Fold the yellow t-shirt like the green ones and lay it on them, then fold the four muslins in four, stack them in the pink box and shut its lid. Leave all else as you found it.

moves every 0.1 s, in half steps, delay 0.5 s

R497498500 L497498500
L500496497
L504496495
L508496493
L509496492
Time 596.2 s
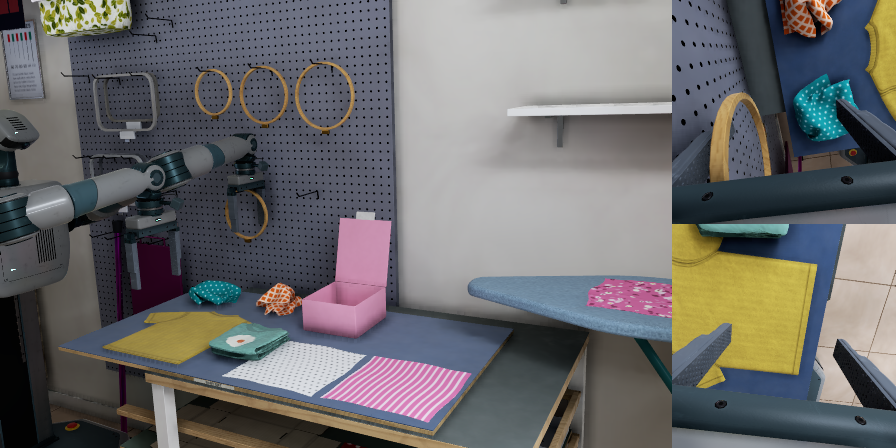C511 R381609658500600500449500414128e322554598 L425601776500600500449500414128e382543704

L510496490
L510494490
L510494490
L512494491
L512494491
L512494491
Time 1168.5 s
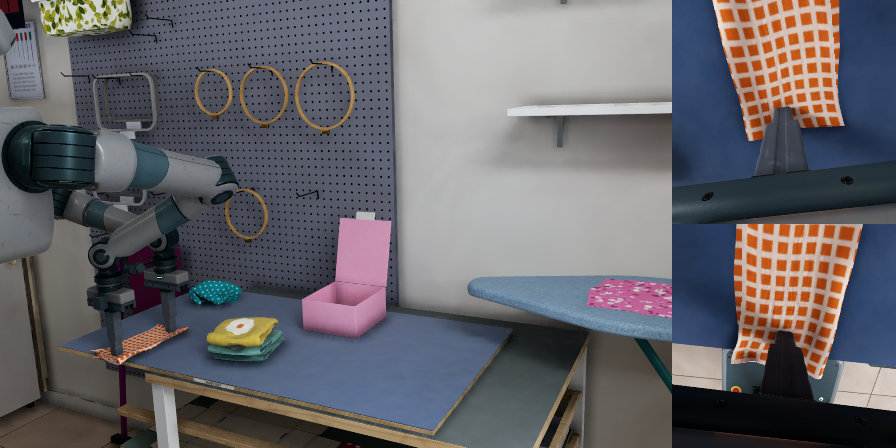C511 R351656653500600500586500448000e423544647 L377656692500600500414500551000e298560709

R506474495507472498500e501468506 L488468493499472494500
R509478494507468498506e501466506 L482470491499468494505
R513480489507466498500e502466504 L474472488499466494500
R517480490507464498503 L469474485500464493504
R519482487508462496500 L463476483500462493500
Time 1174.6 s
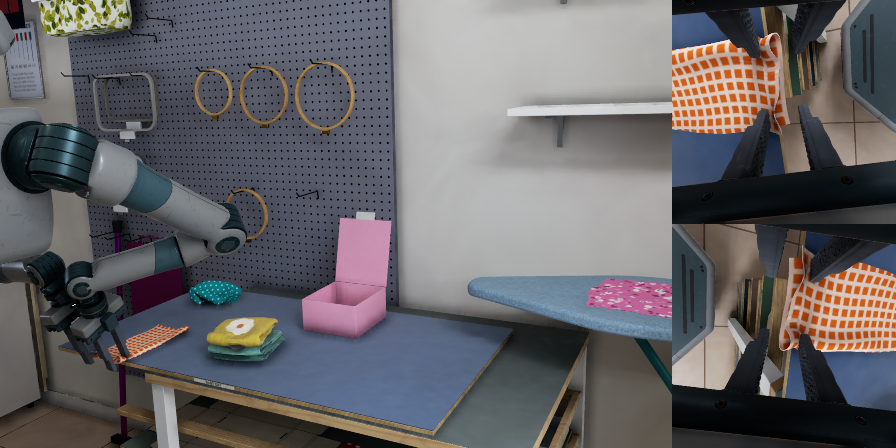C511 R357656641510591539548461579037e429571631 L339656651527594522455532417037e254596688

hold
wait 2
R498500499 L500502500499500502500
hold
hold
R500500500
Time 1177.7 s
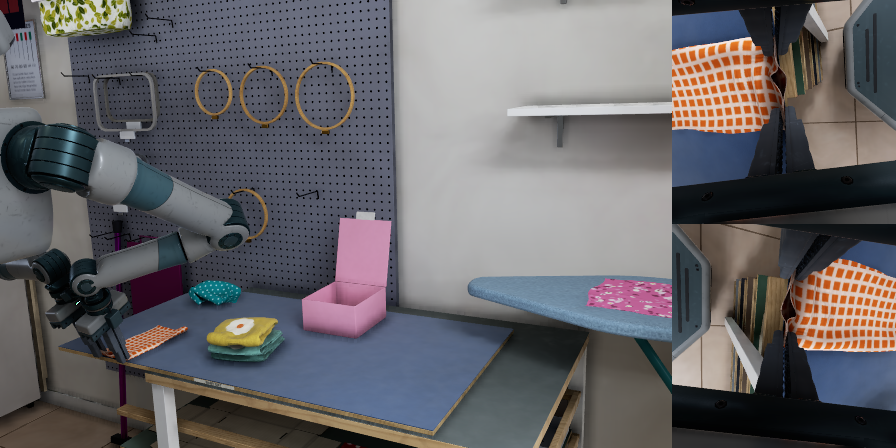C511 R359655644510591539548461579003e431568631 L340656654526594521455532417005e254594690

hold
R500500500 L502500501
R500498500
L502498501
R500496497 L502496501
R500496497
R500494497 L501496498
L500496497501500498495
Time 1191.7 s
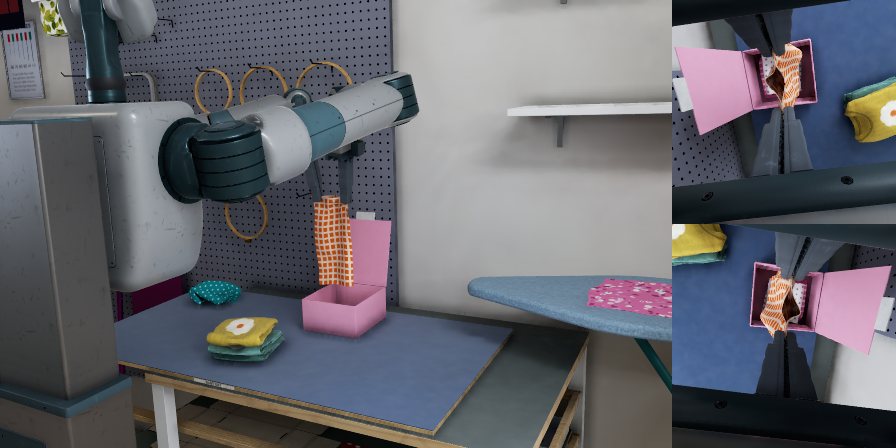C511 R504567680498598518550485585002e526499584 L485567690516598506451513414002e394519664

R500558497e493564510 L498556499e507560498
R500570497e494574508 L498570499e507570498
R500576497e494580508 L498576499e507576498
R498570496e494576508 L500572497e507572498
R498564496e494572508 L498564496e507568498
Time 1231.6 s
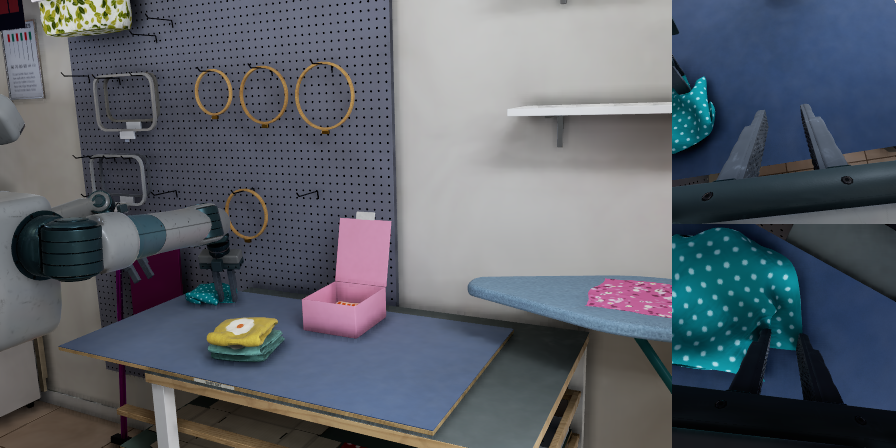C511 R407655757504596527598501482033e412573655 L351627727549582471449500414042e241590717

R509504494500500500495
R509502494
R509502494501500498495
R512504494
R512504494500500497493
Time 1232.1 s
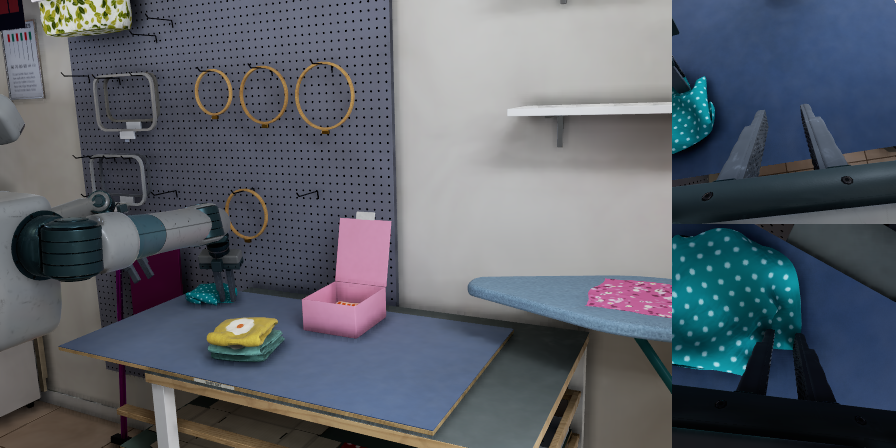C511 R407655757504596527598501483024e412573655 L351627727549582471449500414042e241590717

R518502493498500499493
R519504491498500499495
R518504493
hold
hold
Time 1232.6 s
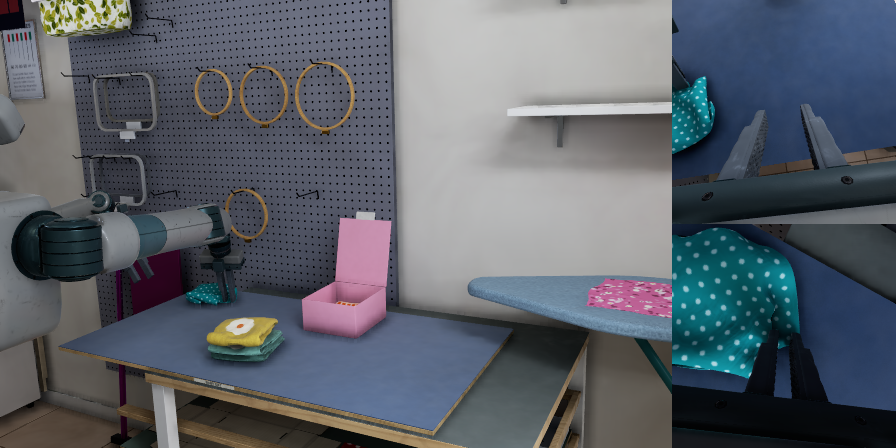C511 R408655757504596528598501483005e413573655 L351627727549582471449500414042e241590717

hold
hold
hold
hold
R506502492
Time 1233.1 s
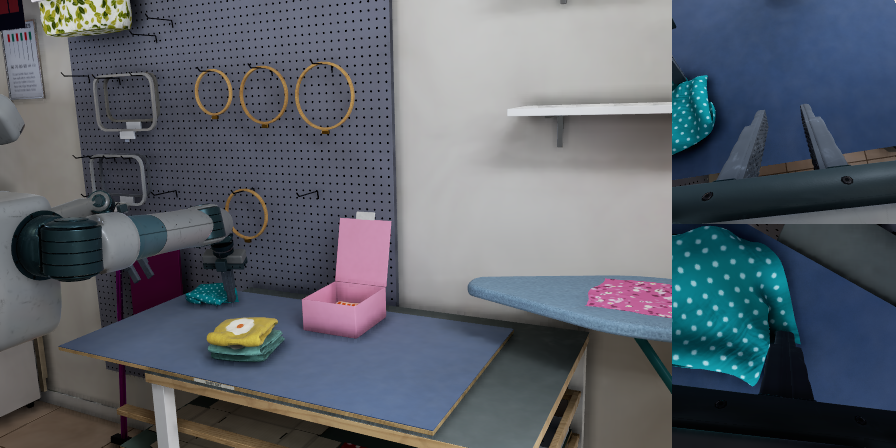C511 R410655757504596527599501483000e413573654 L351627727549582471449500414042e241590717

R506502489498502499500
R506502485496502499500
R504502481493500500500
R504504478492500501500
R502504477490500500500
R503504475490500500500
R503504472489500502500
R504504471489500502500
R505504469489500502500
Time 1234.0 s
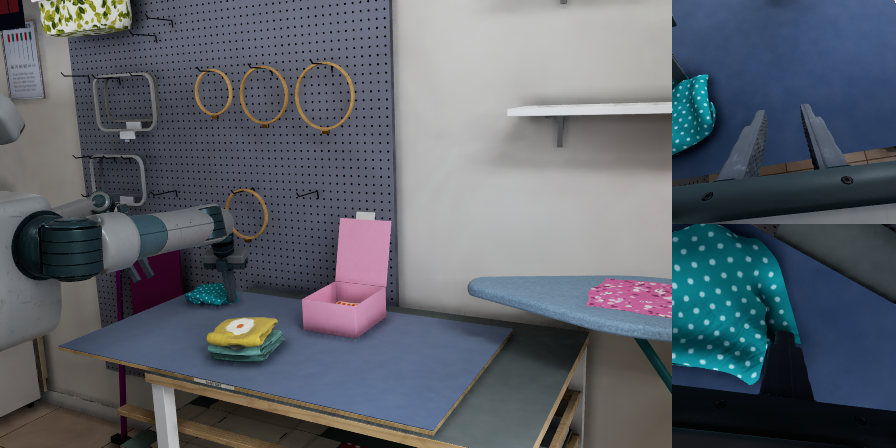C511 R411655755504597526598500482000e414573654 L351627727549582471449500414042e241590717

R504506468487500501500
R505504466486500502500
R503504465486500502500
R504504464486500502500
R504504464489500502500
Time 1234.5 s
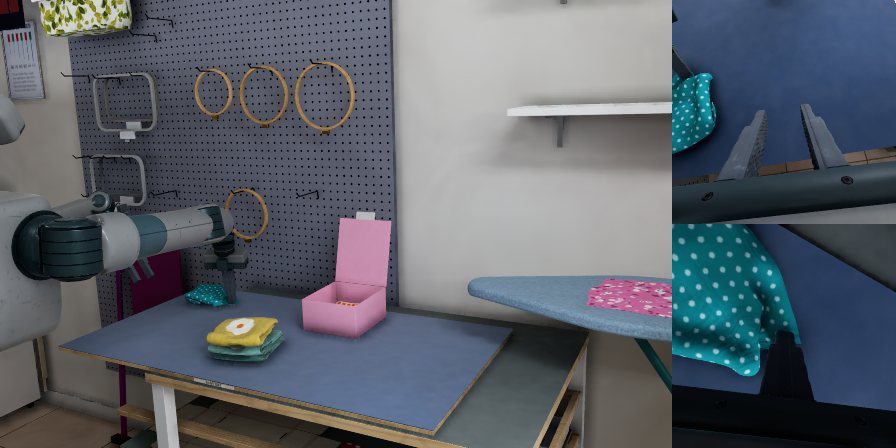C511 R411655752503598520598500483000e413573655 L351627727549582471449500414042e241590717

R504504464489500502500
R504504464490500503500
R504502464492500501500
R505502466492500501500
R504502468492500501500
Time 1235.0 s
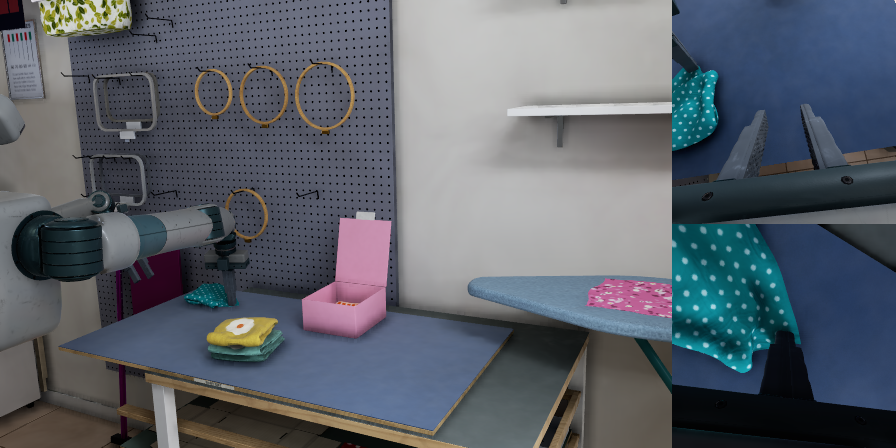C511 R412656747502599512599500483000e413573655 L351627727549582471449500414042e241590717

R505502469
R503502472494500501500
R503502475
hold
hold
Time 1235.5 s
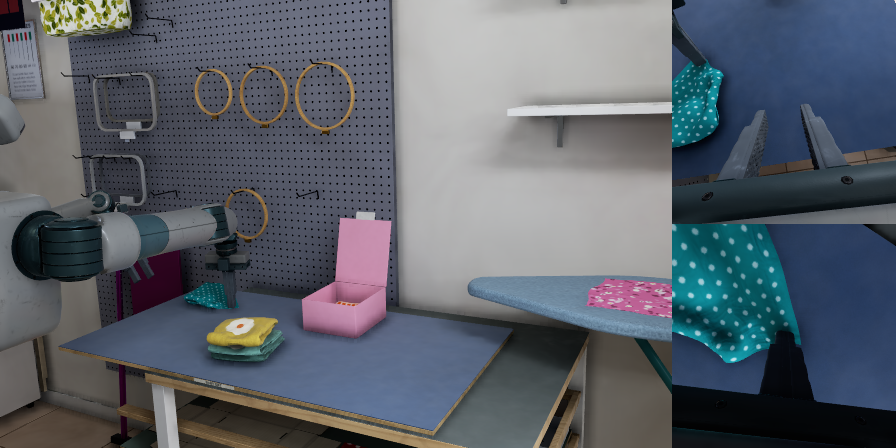C511 R412656742501600506599500483000e416572653 L351627727549582471449500414042e241590717

hold
hold
R501496496
R501494496497500500500
R501488496496500499500
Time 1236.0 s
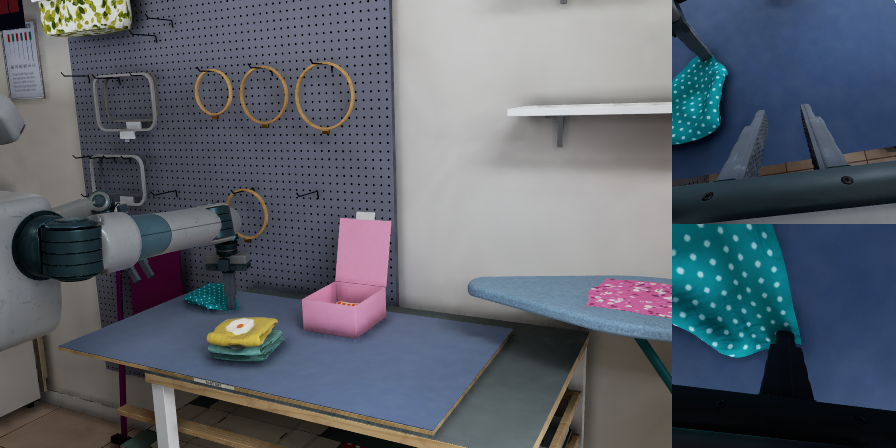C511 R413656737500600503599500483000e419572652 L351627727549582471449500414042e241590717

R501484496
R501482496497500500500
R501484496497500500500
hold
R500492497
hold
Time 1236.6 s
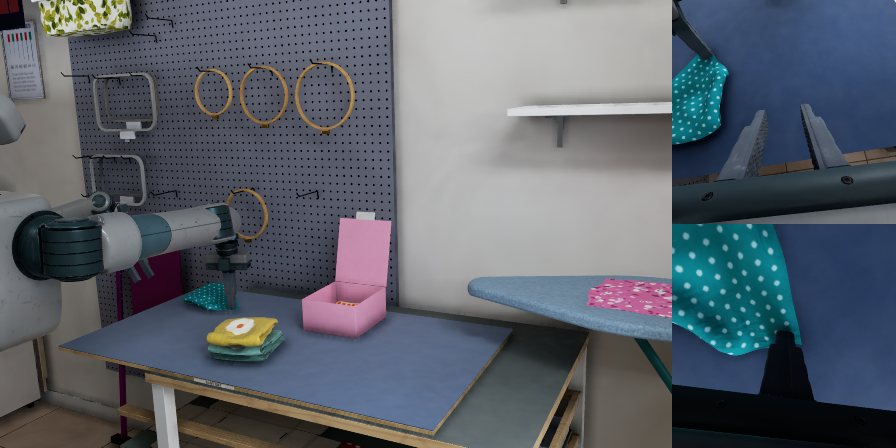C511 R413655737500600501599500483000e419572652 L351627727549582471449500414042e241590717

hold
hold
R500498497500496500510
R500498497500492500511
R497498498500488500500
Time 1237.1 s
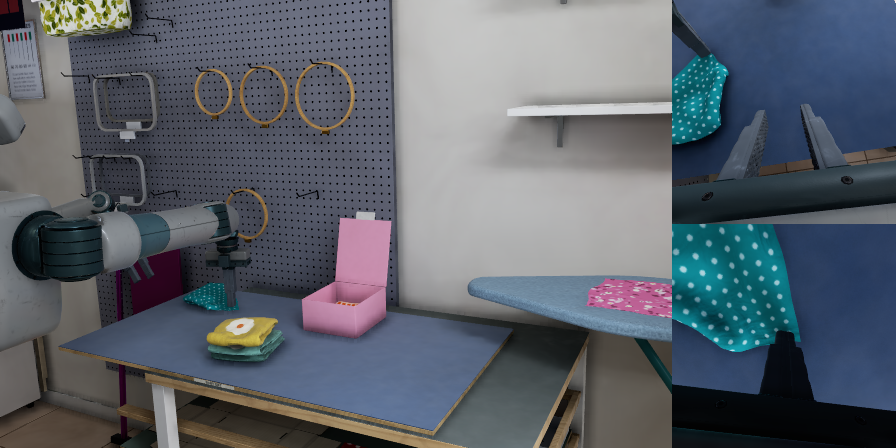C511 R413653737500600499599499483000e417571653 L351627727549582471449500414042e241590717

R497498498500484500508
R497498498502482501500
R498498499502480501508
R498498499502478501500
R498498499500476500506
R497498498500476500500
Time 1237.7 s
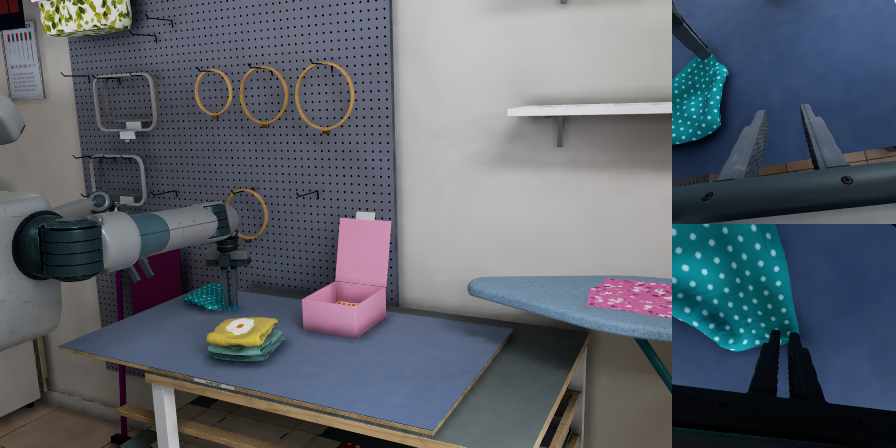C511 R413653737500600499599499486011e416571653 L351627727549582471449500414042e241590717

R497498498500476500500
R497502498500478500500
R498506499500480500500
R498510499500482500500
R497512498500484500500
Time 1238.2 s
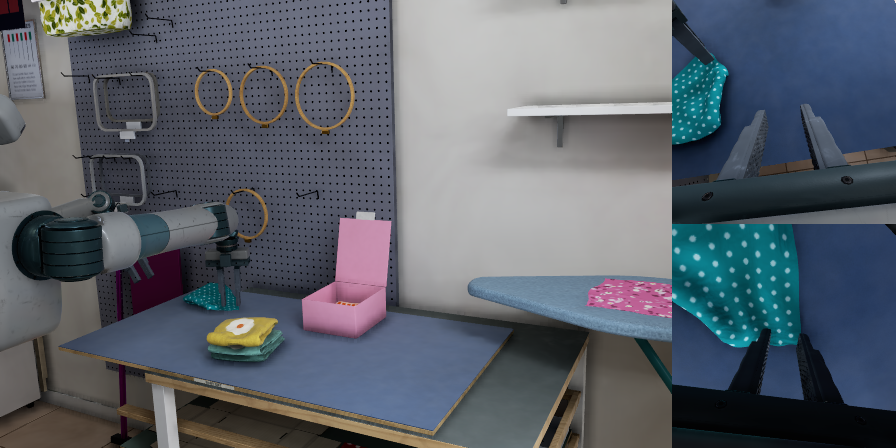C511 R413653738500600500600500500033e416571653 L351627727549582471449500414042e241590717

hold
hold
hold
hold
hold
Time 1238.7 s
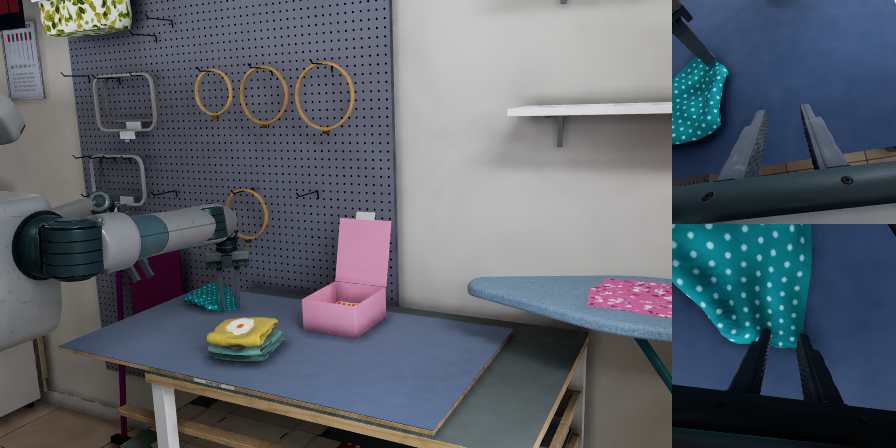C511 R412654738500600499599500514033e414572654 L351627727549582471449500414042e241590717

R501500496
R501502496
R501504496
R501504496
R500506497
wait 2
